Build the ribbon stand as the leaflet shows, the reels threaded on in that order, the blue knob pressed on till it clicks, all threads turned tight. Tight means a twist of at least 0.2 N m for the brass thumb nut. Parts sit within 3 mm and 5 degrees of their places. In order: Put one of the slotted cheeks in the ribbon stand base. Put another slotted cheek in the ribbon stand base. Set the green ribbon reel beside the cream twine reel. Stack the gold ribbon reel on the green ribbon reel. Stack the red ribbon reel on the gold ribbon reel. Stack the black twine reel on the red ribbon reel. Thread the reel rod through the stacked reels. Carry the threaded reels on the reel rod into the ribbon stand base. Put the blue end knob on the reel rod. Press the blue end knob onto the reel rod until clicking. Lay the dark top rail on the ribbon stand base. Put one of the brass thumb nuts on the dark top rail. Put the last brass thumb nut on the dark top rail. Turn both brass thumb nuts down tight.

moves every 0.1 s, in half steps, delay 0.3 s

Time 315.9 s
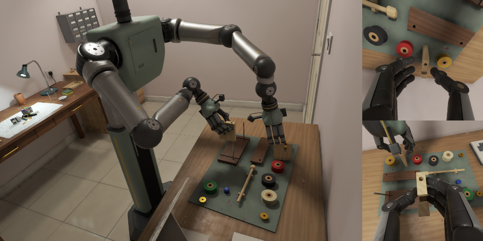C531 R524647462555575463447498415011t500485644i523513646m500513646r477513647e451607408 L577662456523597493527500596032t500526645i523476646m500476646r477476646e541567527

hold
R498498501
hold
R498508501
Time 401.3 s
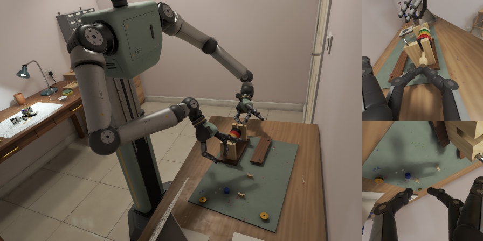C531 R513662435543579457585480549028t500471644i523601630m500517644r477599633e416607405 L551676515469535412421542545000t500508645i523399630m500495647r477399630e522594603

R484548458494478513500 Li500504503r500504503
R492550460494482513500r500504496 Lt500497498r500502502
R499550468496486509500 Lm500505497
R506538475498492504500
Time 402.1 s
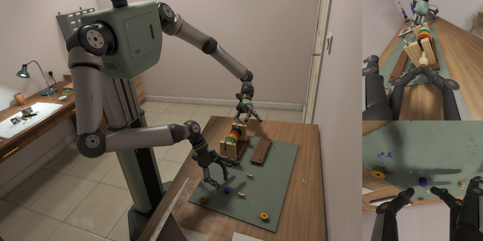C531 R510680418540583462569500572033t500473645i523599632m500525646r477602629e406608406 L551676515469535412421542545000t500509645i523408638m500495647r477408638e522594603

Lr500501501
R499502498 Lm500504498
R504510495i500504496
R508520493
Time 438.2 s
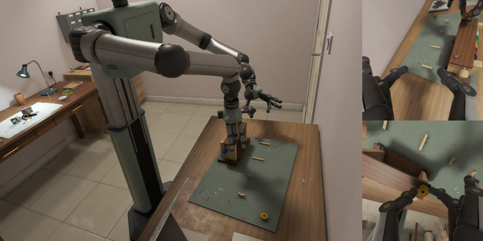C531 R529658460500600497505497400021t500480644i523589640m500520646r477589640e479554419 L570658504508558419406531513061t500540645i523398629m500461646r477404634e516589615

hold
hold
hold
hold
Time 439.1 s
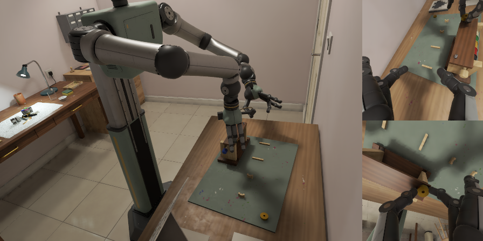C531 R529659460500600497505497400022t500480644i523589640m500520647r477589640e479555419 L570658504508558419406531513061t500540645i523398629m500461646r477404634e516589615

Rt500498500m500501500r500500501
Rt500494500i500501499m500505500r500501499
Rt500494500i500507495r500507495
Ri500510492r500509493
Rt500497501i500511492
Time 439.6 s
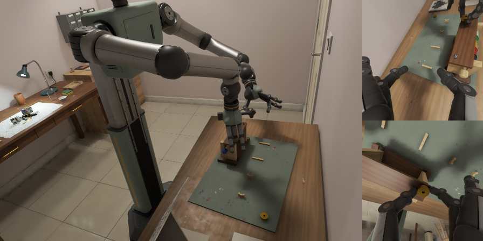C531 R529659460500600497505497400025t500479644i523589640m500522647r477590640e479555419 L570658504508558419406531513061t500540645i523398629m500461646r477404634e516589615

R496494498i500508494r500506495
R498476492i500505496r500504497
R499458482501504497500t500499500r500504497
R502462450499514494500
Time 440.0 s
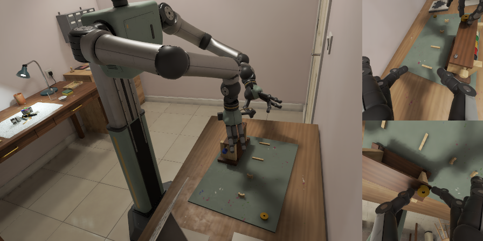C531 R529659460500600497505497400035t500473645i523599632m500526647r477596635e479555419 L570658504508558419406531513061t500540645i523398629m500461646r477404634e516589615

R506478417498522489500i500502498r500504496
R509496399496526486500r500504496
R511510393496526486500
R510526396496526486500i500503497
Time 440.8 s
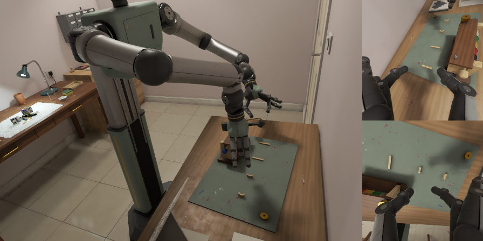C531 R534657427513599492475496403036t500472645i523601631m500526647r477602629e466553402 L570658504508558419406531513061t500540645i523398629m500461646r477404634e516589615

R509538399495524484500
R510538401495526484500
R510540403496526486500
R509542410496524486500
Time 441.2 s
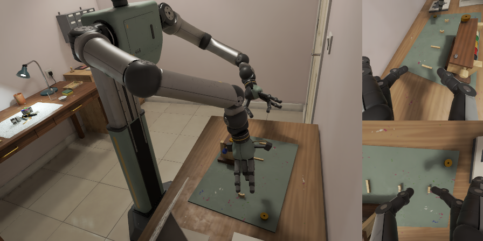C531 R537665408520597488459497409036t500472645i523600631m500526647r477602629e461557397 L570658504508558419406531513061t500540645i523398629m500461646r477404634e516589615

R508544423497520488500
R503544451498512492500
R500540481
R499522498
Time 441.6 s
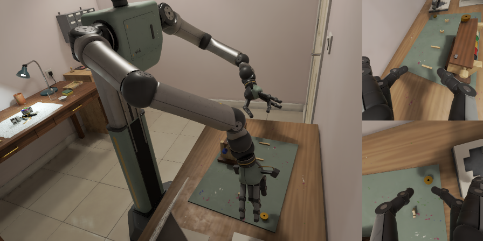C531 R540674387527594481443500418036t500472645i523600631m500526647r477602629e458564397 L570658504508558419406531513061t500540645i523398629m500461646r477404634e516589615

hold
R497498502
hold
R497502502
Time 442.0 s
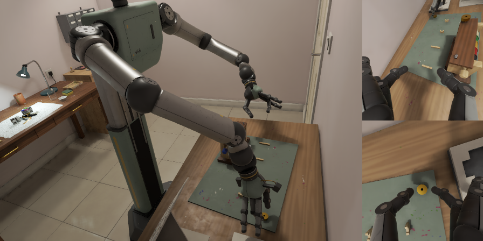C531 R541681382528594480440501420036t500472645i523600631m500526647r477602629e458570400 L570658504508558419406531513061t500540645i523398629m500461646r477404634e516589615

R497512502
R497522502500502500500
R497526502
R498522501
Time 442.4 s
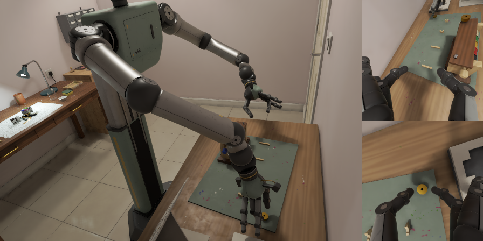C531 R541682383529594480440501420036t500472645i523600631m500526647r477602629e458570400 L570658504508558419406531513061t500540645i523398629m500461646r477404634e516589615

R496512500
Rr500499501
hold
hold
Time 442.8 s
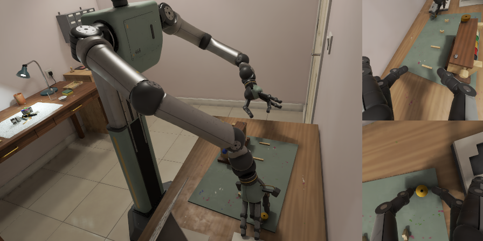C531 R541687383528594479439501421036t500472645i523600631m500527647r477603628e460574403 L570658504508558419406531513061t500540645i523398629m500461646r477404634e516589615

Rt500503500i500502498m500496500r500499501
Rt500505500m500495500
Rm500495500
R497500499t500505500m500495500r500499501
Rt500505500m500495500r500499501
Rt500505500
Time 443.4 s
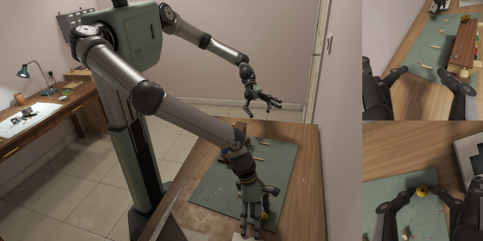C531 R541687383528594479439501421031t500474645i523600632m500522647r477603628e460574403 L570658504508558419406531513061t500540645i523398629m500461646r477404634e516589615

Rt500502499m500498499
Rt500505499i500502498m500493498r500497503
Rt500508497i500499501m500489496r500494505
Rt500510497i500495504m500487496
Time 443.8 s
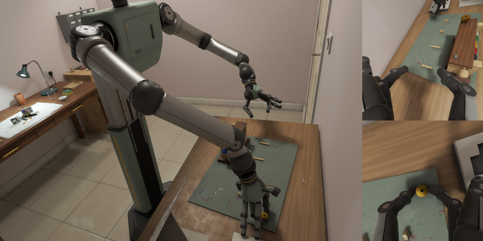C531 R541687383528594479439501421025t500476645i523600632m500519647r477604628e460574403 L570658504508558419406531513061t500540645i523398629m500461646r477404634e516589615

Ri500494505m500489496r500494505
Rt500509497i500493505m500489496r500494505
Ri500494504r500494505
hold
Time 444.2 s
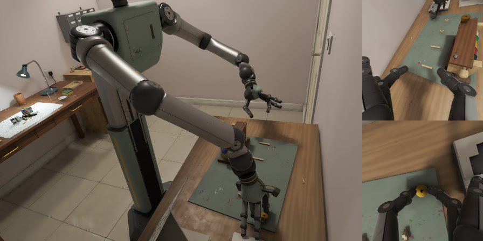C531 R541687383528594479439500421021t500478645i523596635m500517646r477602629e460574403 L570658504508558419406531513061t500540645i523398629m500461646r477404634e516589615

Ri500495503m500488496r500494505
R498496501i500494503 L507498503
R498486501 L524498509
R499472505502498496500t500508498i500495503r500494505 L546498514
R499456514501496497500t500507498i500495503m500490496r500494505 L564500522
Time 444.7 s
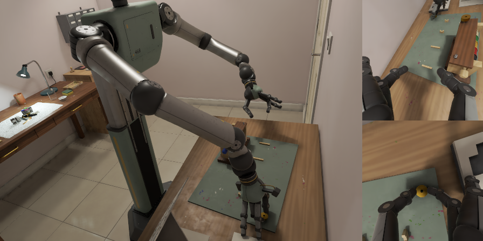C531 R541687383528594479439500421020t500478644i523589640m500517646r477602630e460574403 L570658504508558419406531513061t500540645i523398629m500461646r477404634e516589615

R499452540500492500500t500504499i500496502m500494498r500493505 L573498524
R500458577502484499500t500503499i500501499m500495498r500493505 L573498524
R500466600502480499500i500504497r500496503 L564498522
R501470607500478500500i500506497r500497502 L544498515
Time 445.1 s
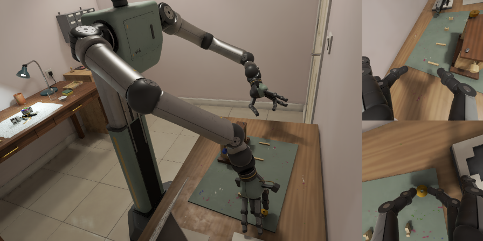C531 R541682384529593479440501420021t500478644i523583643m500517646r477596635e458570399 L580658508508558419406531513061t500540645i523398629m500461646r477404634e520589612

R503468606500478500500r500499500 L524498509
R500470605501478502500i500503498r500501499 L507498503500498500500
R503468606500478500500r500501499
R503468606500478500500i500501499r500499500
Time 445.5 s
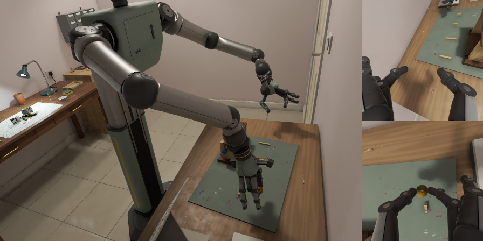C531 R541674404532593484452501412022t500478644i523584642m500518646r477590639e458565397 L594658512508558419406531513061t500540645i523398629m500461646r477404634e526588605

R501470607501478502500
R503470606500478500500
R503468603502478499500
R502468604502478499500
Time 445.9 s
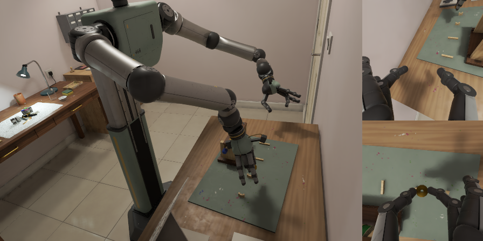C531 R542667427534593489467501406022t500478644i523587640m500518646r477589639e462562400 L595658513509558419406531512061t500540645i523398629m500461646r477404634e526587605

R502470604500478500500 L497496499
R501468607501478502500
R503468606501478502500
R502468604500478500500
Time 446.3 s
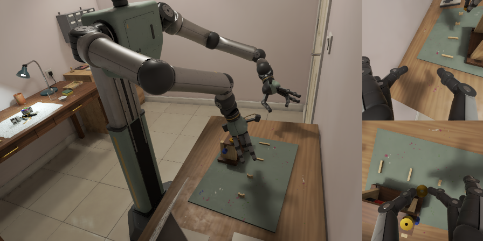C531 R542661451536593495483501401022t500478644i523587640m500518646r477588640e469560406 L595658513509558419406531512061t500540645i523398629m500461646r477404634e526587605

R502468604500478500500
R500470598500480500500
R501482579500484500500
R500500551502490499500
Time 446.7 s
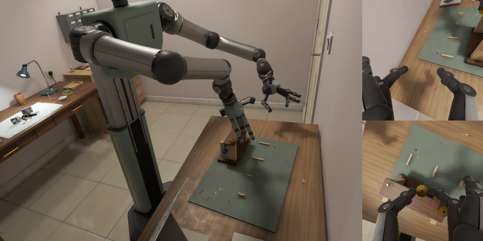C531 R543654474535594501500501400022t500478644i523587640m500518646r477588640e478557417 L595658513509558419406531512061t500540645i523398629m500461646r477404634e526587605

R498510524502494499500
R497506507
hold
hold
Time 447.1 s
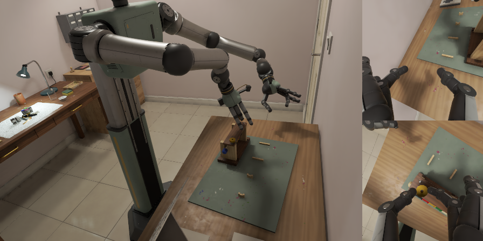C531 R543651492535594505512501401022t500478644i523587640m500518646r477588640e483556427 L595658513509558419406531512061t500540645i523398629m500461646r477404634e526587605

hold
hold
hold
hold
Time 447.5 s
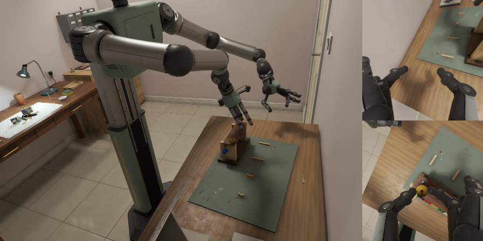C531 R543652493535594506513501401022t500478644i523587640m500518646r477588640e484557428 L595658513509558419406531512061t500540645i523398629m500461646r477404634e526587604

L495498499
hold
hold
hold
R502498499497500495500
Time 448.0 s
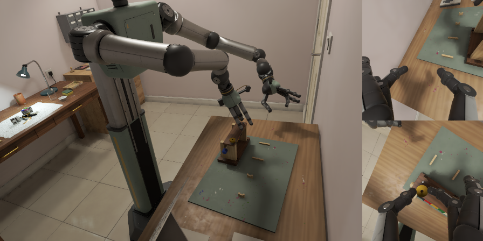C531 R543652493535594506513501401022t500478644i523587640m500518646r477588640e484557428 L595658513509558419406531512061t500540645i523398629m500461646r477404634e526587605

R505496501494500490500
R508496502491500485500
R510496501490500483500
R510496501491500485500
R507496500494500490500
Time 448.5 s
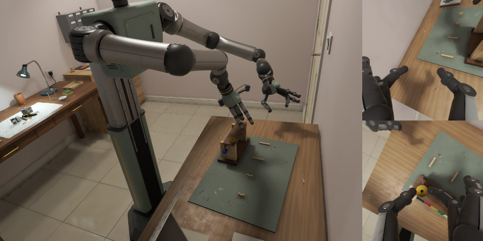C531 R545652493540592503513498401022t500478644i523587640m500518646r477588640e484557429 L595658513509558419406531512061t500540645i523398629m500461646r477404634e526588605

R502498499497500495500
hold
hold
R497510499
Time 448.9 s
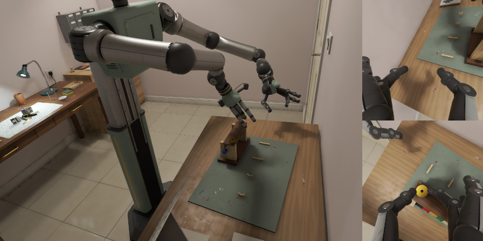C531 R547652493548588498513491401022t500478644i523587640m500518646r477588640e485557431 L595658513509558419406531512061t500540645i523398629m500461646r477404634e526588605

R497520499
R497520502
R497516502
R497512499
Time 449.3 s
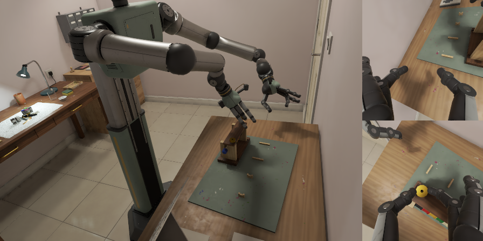C531 R547654493548588498513491401022t500478644i523587640m500518646r477588640e485558432 L595658513509558419406531512061t500540645i523398629m500461646r477404634e526588605

R496510498
hold
hold
Rm500492498r500500501
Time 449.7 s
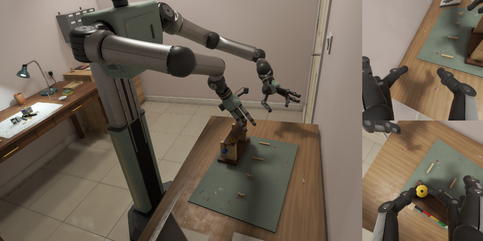C531 R547657493548588498513491401022t500478644i523587640m500518646r477588640e485560433 L595658513509558419406531512061t500540645i523398629m500461646r477404634e526588605

Rt500504499i500498501m500491497r500498502
R497502499m500493498r500497502
R497506499t500501500i500499500m500498500r500499500
R496510498t500499500i500501499m500501500r500501499
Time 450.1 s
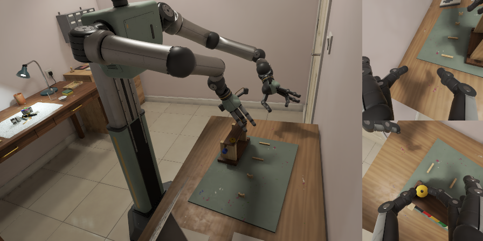C531 R547657493549587498513491401021t500478644i523587640m500517646r477588640e485560433 L595658513509558419406531512061t500540645i523398629m500461646r477404634e526588605

Rm500501500
Rt500499500m500501500
Rt500499500i500501500m500501500
Rt500496500m500503500
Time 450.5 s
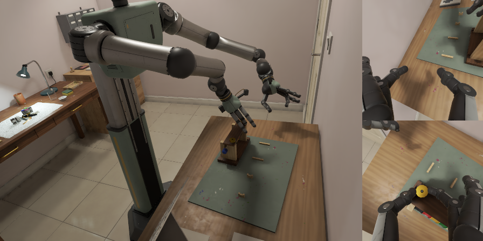C531 R547659493548588498513491401024t500477645i523587640m500519647r477587640e485561433 L595658513509558419406531512061t500540645i523398629m500461646r477404634e526588605

Rt500495500i500505497m500507500r500505496
Ri500509494r500510493
Ri500510493r500511493
R497496499i500509494 L497496499500504493500t500498500m500502500r500494495
R496478498i500507495r500506495 L497496499503526463500t500495500m500505500
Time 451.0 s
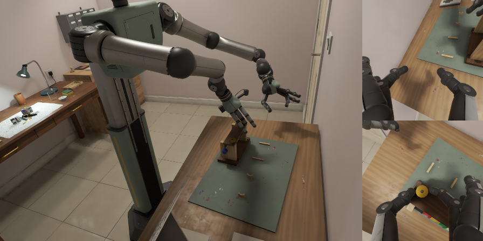C531 R547659493548588498513491401031t500474645i523590639m500523647r477589639e485561433 L595658513509558419406531512061t500540645i523398629m500461646r477404634e526588605

R493460492499500503500 L497498499504548430500t500491500m500509500
R481460469501498513500i500502498r500503497 L497498499507560414500t500489500m500511500r500497497
R466472443501496525500 L496498500507562412500t500498500i500501501m500504500r500499499
R460484426501496529500i500501499 L496496498506560413500t500494499i500504504m500509498r500502501
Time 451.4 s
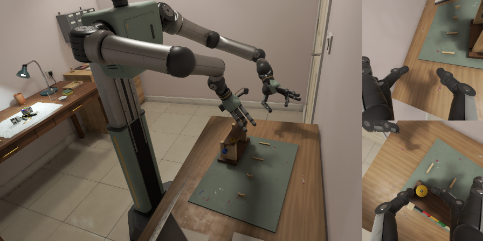C531 R547656493548588498513491401036t500472645i523601631m500526647r477599632e485560432 L595658513509558419415547525057t500538645i523398629m500464646r477399631e526587605

R456492424501496532500i500503497 L495498499506560413500t500499500i500499500m500501500r500498498e514476501
R456494424502496534500 L496498500506560413500t500500501i500499499
R456496424502496534500i500503497r500504496 L498498501507560414500t500497500i500499499m500504500r500497497
R458498427501496532500 L497498499507560414500t500499501i500499499m500500501r500496497
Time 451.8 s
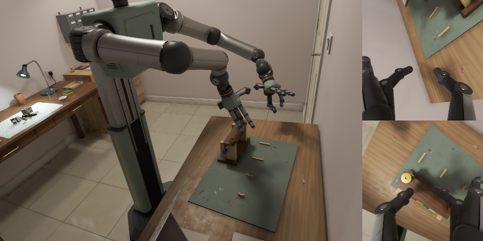C531 R540651480532595499517494402036t500472645i523600631m500526647r477599632e482554424 L595658513509558419480581556040t500531644i523399630m500473645r477401632e528582606

R464500436500496528500 L495498499505558420500t500499500
R475512459501496518500 L486496497509540448500t500495499i500499499m500505499r500498498
R487522478501498509500 L476492491514522477500t500498500i500497497m500499500r500498498
R493516492500500504500 L463490485521516492500m500499500
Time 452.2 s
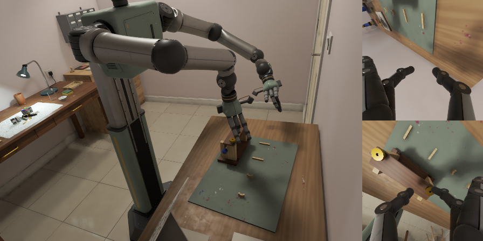C531 R532651464508600501521499402036t500472645i523601631m500526647r477599632e478550416 L595658513509558419556564553038t500530645i523399631m500474646r477400632e531577607

L455488483526516493500
R497500499 L449486482528518492500
L446488481530520491500
L448488480530520491500
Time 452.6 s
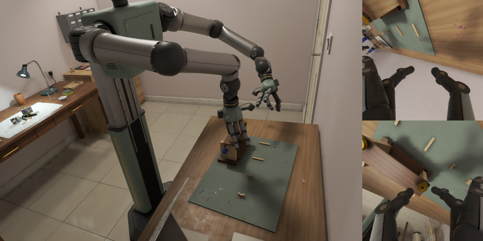C531 R529654460501600501522501403036t500472645i523601631m500526647r477599632e478551415 L590657511505567426575546547036t500528645i523400631m500474646r477398629e533573607

L448488480531520493500
L448486480531520493500
L448488480530520491500
L448488480530520491500
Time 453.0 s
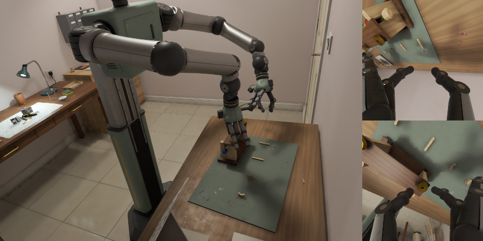C531 R529654460501600501522501402036t500472645i523601631m500526647r477599632e478551415 L579655506500581442584532544037t500528645i523400631m500474646r477397629e536568604

R496498500 L448488480530520491500
L449488477530520491500e527486428
L447492478531520493500e526484419
L450492479531520493500
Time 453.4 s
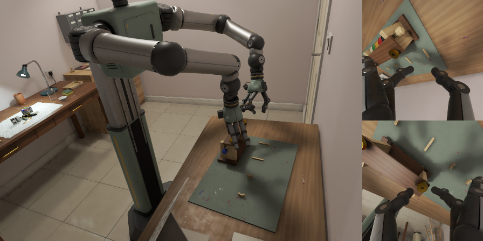C531 R529654460501600501522501402036t500472645i523601631m500526647r477599632e478551415 L568653502497592462591518536037t500528645i523400631m500473646r477397629e541566596

L450494479530520491500e518480410
L452496478528518492500e514474407
L455500480525516492500e509474406
L468512486517510494500e504478425
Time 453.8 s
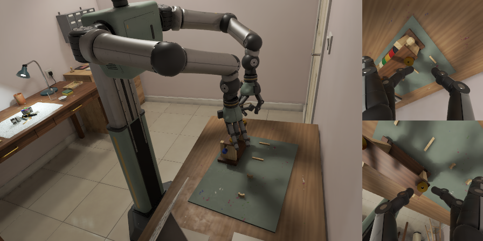C531 R529654460501600501522501402036t500472645i523601631m500526647r477599632e478551415 L558652497498599483597506525037t500528645i523400631m500473646r477397629e546563580

R497498499 L481522492510506497500e501486451
L493516500504502500500e500494472
hold
L498498501
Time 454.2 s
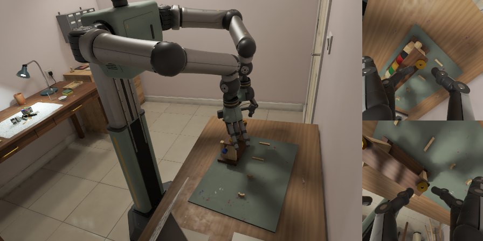C531 R529654460501600501522501402036t500472645i523601631m500526647r477599632e478551416 L551654494502600499599499515037t500528645i523400631m500473646r477397629e549557563

hold
R497500499 L496500500
R497508499 L496508500
R496518500 L496516500
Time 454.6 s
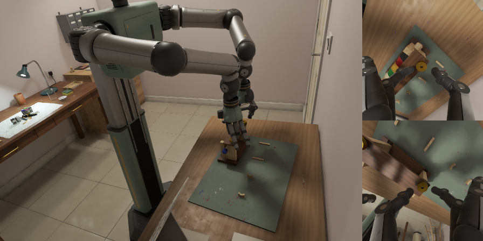C531 R529654460501600501522501402036t500472645i523601631m500526647r477599632e478551415 L550655494501600500599499515037t500528645i523400631m500473646r477397629e549556560

R496520500 L495520499
R496518500 L495518499
R496510500 L496510500
hold
